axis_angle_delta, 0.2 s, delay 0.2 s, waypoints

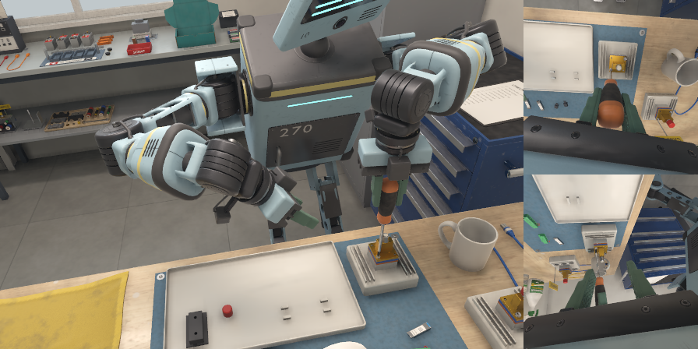R 516 -147 226, -16 64 -75, -97 -23 0, 50. L 536 8 240, 0 1 -100, 21 98 1, 29. Base. Camera 1041 -293 740, -78 11 -61, 20 98 -7

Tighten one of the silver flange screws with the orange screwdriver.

right position: 0.0 0.0 0.0
left position: -0.1 0.2 0.1; rotation: 0.00 -0.01 1.00 54.0; gripper: 0.1
base: 0.0 0.0 0.0
